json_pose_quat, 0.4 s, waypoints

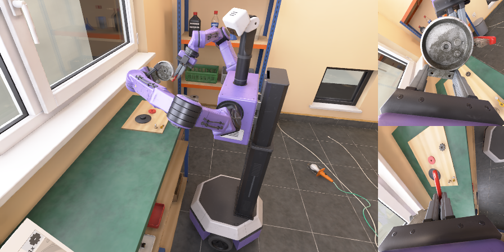R 379 -16 1103, 45 24 -86, -89 7 -45, 8. L 472 69 1117, 5 -96 -27, -53 20 -82, 57. Base. Camera 19 1017 1528, 22 -79 -57, -96 -28 2
{"right": {"position": [0.379, -0.016, 1.103], "rotation": [0.255, -0.678, 0.685, -0.076], "gripper": 0.008}, "left": {"position": [0.472, 0.069, 1.117], "rotation": [0.148, 0.234, -0.761, 0.587], "gripper": 0.057}, "base": [0.000, 0.000, 0.000]}

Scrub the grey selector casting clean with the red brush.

{"right": {"position": [0.380, -0.046, 1.097], "rotation": [0.261, -0.673, 0.688, -0.074], "gripper": 0.000}, "left": {"position": [0.457, 0.071, 1.102], "rotation": [0.244, 0.351, -0.716, 0.552], "gripper": 0.047}}
